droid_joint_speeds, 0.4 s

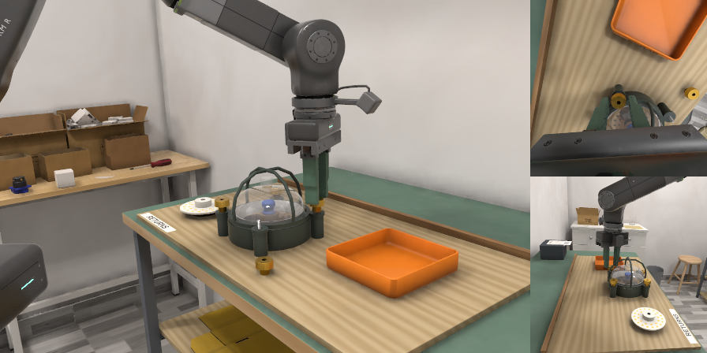R joints -20 48 70 0 62 42, 629 136 82, 0 0 -100, -38 -93 0, 31. Torso joints 413. Camera 616 -608 298, -9 97 -24, 100 8 -5

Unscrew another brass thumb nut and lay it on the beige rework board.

[0.00, 0.01, 0.00, 0.00, 0.00, 0.11, 1.00, 0.000]
